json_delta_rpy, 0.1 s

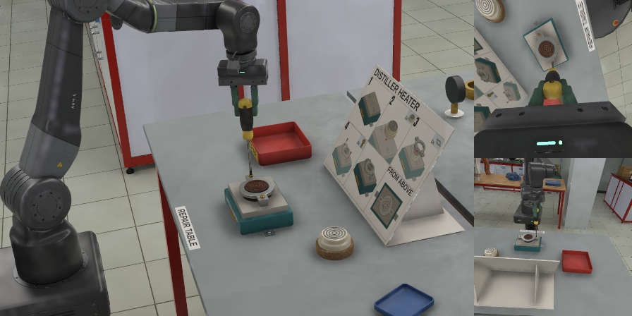R 564 132 253, 1 2 -100, -93 38 0, 31. Base. Camera 161 -1527 1007, 19 87 -46, 96 -25 -7

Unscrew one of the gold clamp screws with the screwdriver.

{"arm": {"position": {"x": -0.9, "y": 0.1, "z": 0.0}, "rotation": {"roll": 0.0, "pitch": 0.0, "yaw": 12.3}, "grip": 0.00}}
